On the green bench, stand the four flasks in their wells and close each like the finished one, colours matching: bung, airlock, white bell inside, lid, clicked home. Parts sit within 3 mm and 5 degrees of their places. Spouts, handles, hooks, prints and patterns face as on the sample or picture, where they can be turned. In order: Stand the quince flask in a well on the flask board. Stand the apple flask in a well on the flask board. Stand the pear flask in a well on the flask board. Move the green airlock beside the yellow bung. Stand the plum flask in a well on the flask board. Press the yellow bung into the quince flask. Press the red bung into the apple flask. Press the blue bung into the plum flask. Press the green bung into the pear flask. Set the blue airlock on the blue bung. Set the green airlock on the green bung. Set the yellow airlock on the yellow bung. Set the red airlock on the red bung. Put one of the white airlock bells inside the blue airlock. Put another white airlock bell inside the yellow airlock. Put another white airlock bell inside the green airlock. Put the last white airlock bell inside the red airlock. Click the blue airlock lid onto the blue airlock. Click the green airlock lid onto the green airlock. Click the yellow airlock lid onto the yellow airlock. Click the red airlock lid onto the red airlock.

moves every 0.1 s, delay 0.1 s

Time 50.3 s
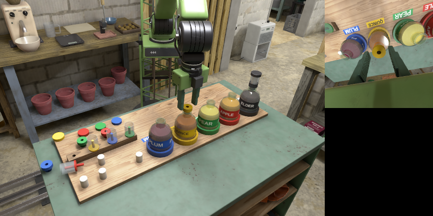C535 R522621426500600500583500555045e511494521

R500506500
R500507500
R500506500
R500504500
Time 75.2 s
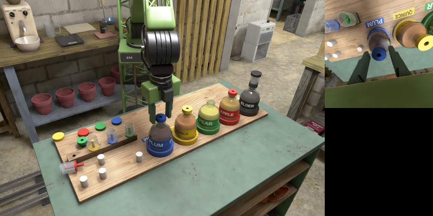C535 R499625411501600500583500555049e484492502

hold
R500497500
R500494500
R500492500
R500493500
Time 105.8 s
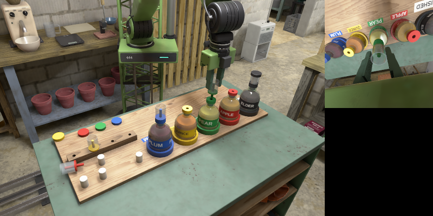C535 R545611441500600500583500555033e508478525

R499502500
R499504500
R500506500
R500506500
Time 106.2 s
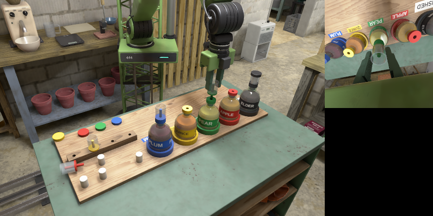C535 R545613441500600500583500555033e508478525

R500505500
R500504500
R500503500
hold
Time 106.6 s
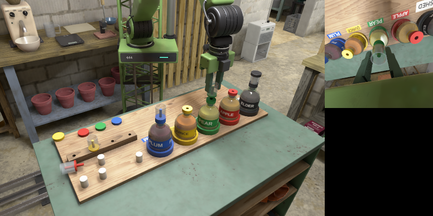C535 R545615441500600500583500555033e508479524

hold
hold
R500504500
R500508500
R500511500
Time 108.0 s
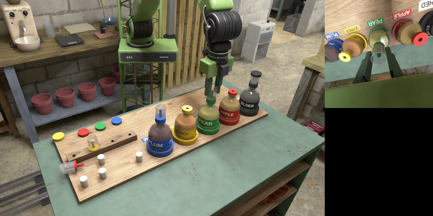C535 R545619441500600499583500555033e509481522

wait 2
R500511500
R500502500500500500516
R500501500
R500500500
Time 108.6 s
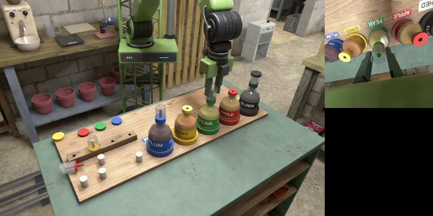C535 R545619441500600500583500555033e509481522

hold
hold
hold
hold
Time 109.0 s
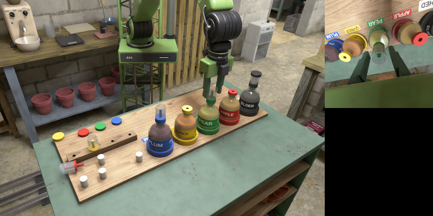C535 R545619441500600499583500555049e509481522

R500489500
R499476499
R495463498
R488459496
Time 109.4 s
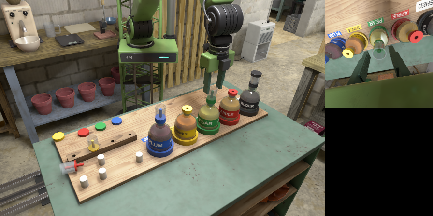C535 R544612441500600499583500556049e508479524

R474468490
R459483485
R451499481
R449507481
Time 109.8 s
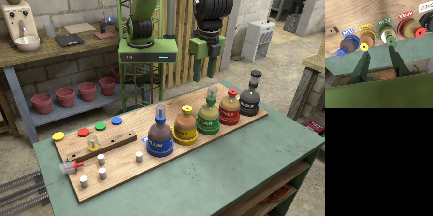C535 R531601436501600499583500555049e500474528

R448513480
R448517480
R448517481
R449515481500500501500
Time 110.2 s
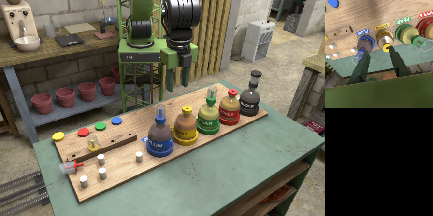C535 R509606427501600500583500556049e489476521

R449515480
R449517480
R449516481
R449515481
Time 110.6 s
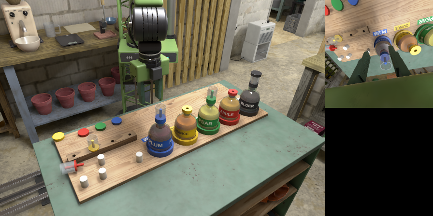C535 R488613418500600500583500556049e478481513

R449516481
R449516481
R449516480
R449517481
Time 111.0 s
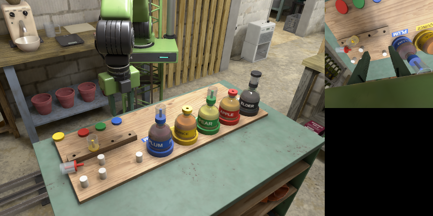C535 R466620410500600500583500556049e466488505

R451520481
R456522483
R470523488
R484521494
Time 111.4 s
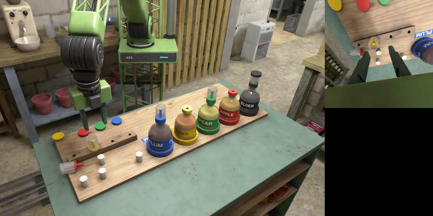C535 R446628402500600500583500556049e455496497

R495513498
hold
hold
R500500500
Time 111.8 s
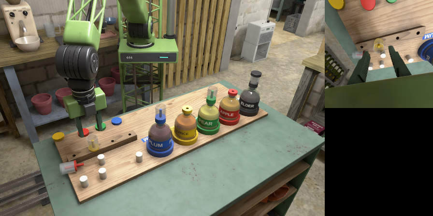C535 R444633401500600500583500556049e452500493

hold
hold
R500509500501500500500
R500519500
R500524500
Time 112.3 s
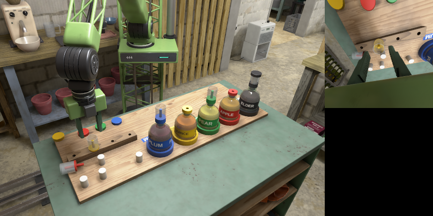C535 R444635401500600500583500556049e452501493

R500522501
R500517500
R500513500500500500493
R500508500
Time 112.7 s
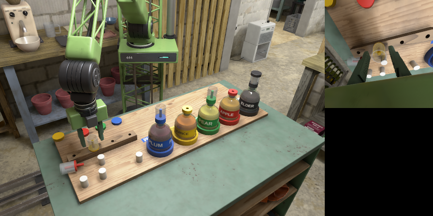C535 R444644401500600501583500556049e452505489

R500505500
hold
hold
R500499500500500500460
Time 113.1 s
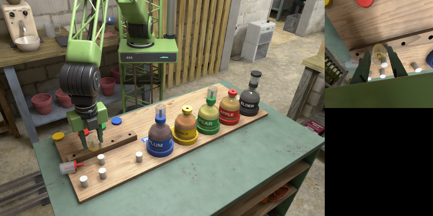C535 R444646401500600501583500556042e452507488

R500500500500500500460
R500500500500500500464
hold
hold
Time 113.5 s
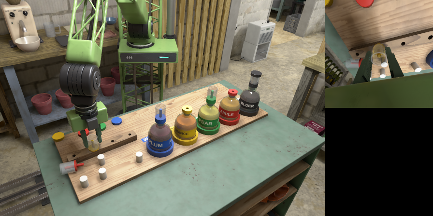C535 R444646401500600501583500556034e452507488

hold
R500492500
R500483500
R501476501
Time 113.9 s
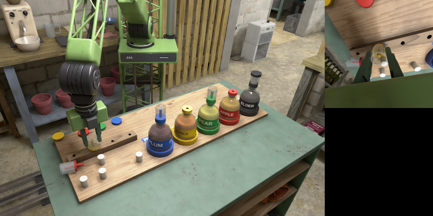C535 R444643401500600501583500556034e452506489

R503476502
R514474509
R527472518
R537472525
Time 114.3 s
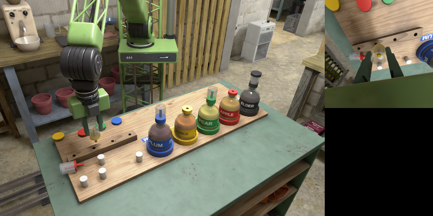C535 R447633404500600500583500555034e453500494

R541474527
R545476527
R547477526
R549479523
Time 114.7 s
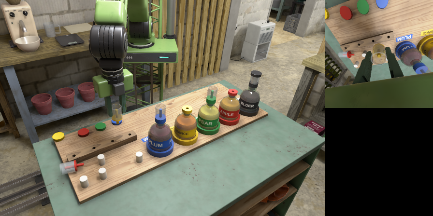C535 R466622416500600500583500556034e463488505

R551481518
R554484513
R555487510
R556489506
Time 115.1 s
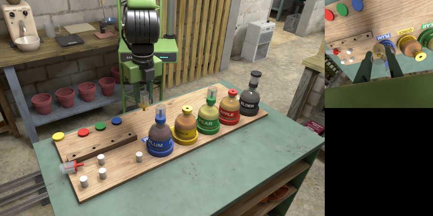C535 R488614423500600500583500555034e475481513

R557491503
R557492502
R553494501
R541499501
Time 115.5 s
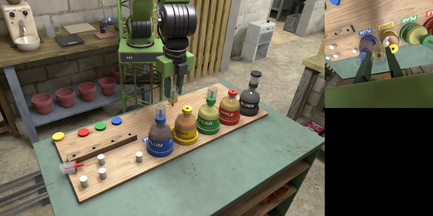C535 R512610425500600501583500556034e488480516

R528505500
R514505500
R504502500
hold
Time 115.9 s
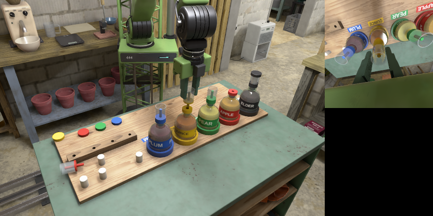C535 R522611425500600501583500556034e496482516

hold
R499503500
R499504501
R499505501
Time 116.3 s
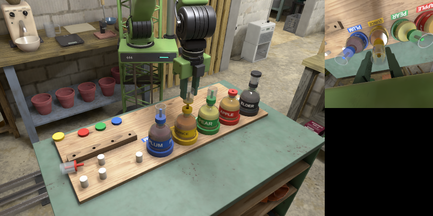C535 R522612425500600501583500556034e495482516

R500505500
R500506500
R500505500
hold
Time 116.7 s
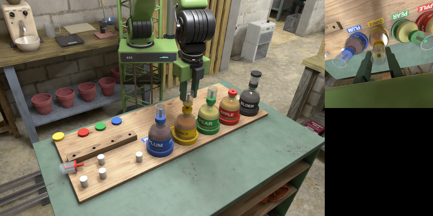C535 R522614425500600501583500556034e496483515

hold
R500500500
hold
R500501500
R500504500
R500508500
R500510500
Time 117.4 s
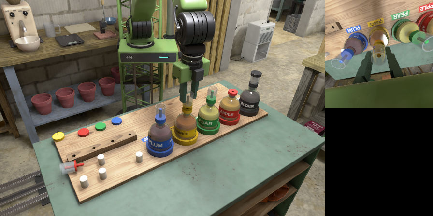C535 R522616425500600501583500556034e496483514

R500509500
R500506500
hold
hold
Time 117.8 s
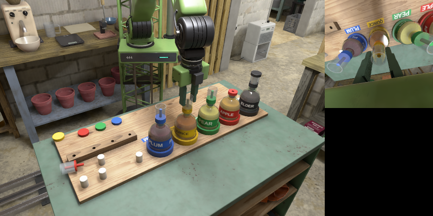C535 R522618425500600501583500556034e496484513

R500507500
R500512500
R500516500
R500519500
R500520500
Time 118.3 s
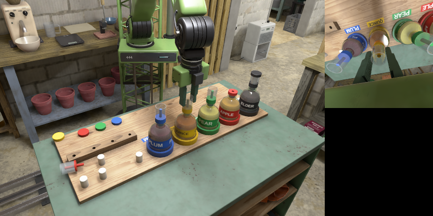C535 R522619425500600500583500556033e496485512

hold
hold
hold
R500509500
R500501500
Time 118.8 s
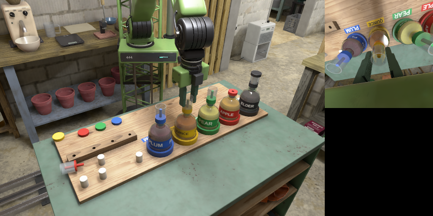C535 R522619425500600500583500556033e496485512

R500497501
R499495501
R500494500
hold
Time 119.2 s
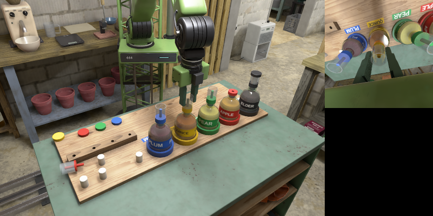C535 R522618425500600501583500556034e496485513

hold
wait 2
R500502500
R500505501500501500515
hold
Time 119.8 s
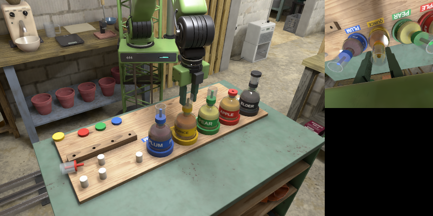C535 R522618425500600501583500556034e496484513

R500501500500500500500
R500500500
R500501500
hold
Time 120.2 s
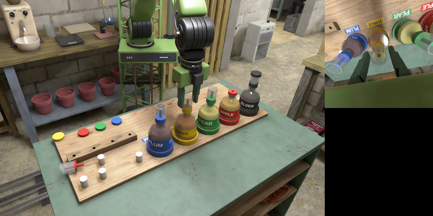C535 R522619425500600501583500555049e496485513

hold
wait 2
R500489500
R499477500500501499500
R497467499501505498500
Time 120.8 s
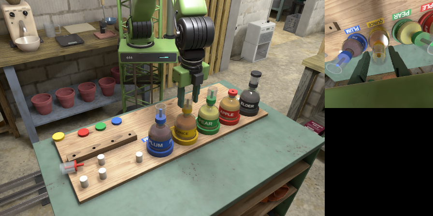C535 R522618425500600501583500555049e496484513

R494466497503509497500
R487473493504513496500
R480481490504515495494
R473491487505516495500
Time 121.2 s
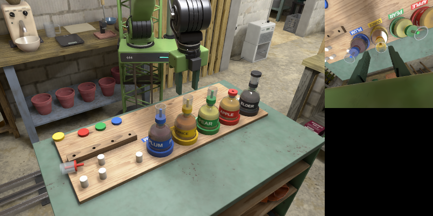C535 R519604424504600504589495544049e492480517

R469498485505517495500
R467504484506517495500
R467508484507517495500
R468512484507518495500
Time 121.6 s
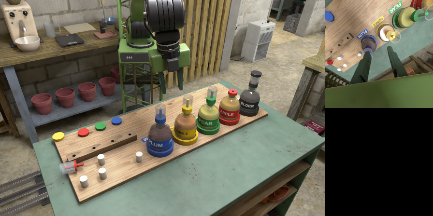C535 R507602418513599509597485520043e482483511

R468512485507518496500
R468511485508517496500
R468512484508517496500
R468513484508517497500
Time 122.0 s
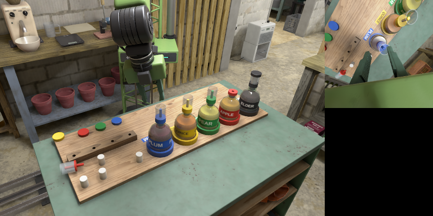C535 R493607411523596516597478493043e472490502

R469512485509517497500
R469512485510516497500
R468512484510516497500
R468511484510516498500
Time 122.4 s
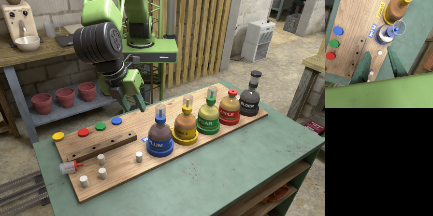C535 R479612404532592522591477466043e461500493

R468512485510516498500
R469512485511516498500
R468512485511516498500
R468513484511515499500
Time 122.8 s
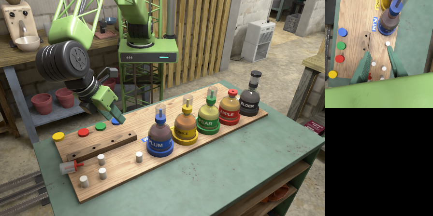C535 R466617398540587527579481442043e450512484

R468512485512515499500
R469512485513515499500
R469512485513515499500
R469513485513514499500
